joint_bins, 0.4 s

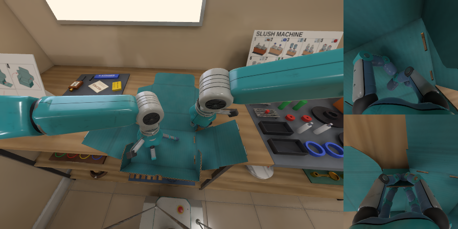R joints 54 22 -87 85 38 -68 -46, 429 -78 865, 31 -1 -95, -64 73 -22, 2, tips 0 -8 123, 7 0 122, 0 7 123, -8 0 123. L joints 35 15 -70 76 39 -81 -4, 344 99 797, -3 9 -100, -34 94 10, 68, tips 0 -23 85, 19 0 91, 0 -105 99, -19 0 91. Torso joints 631. Base. Head 4 49. Camera 153 5 1222, 65 4 -76, 7 -100 0

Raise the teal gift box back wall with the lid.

113 126 112 150 72 112 168 0 128 128 128 128 128 128 128 128 128 128 128 128 128 128 128 128 128 128 128 107 128 128 128 128 128 128 128 128 128 128 128 128 128 128 128 128 128 128
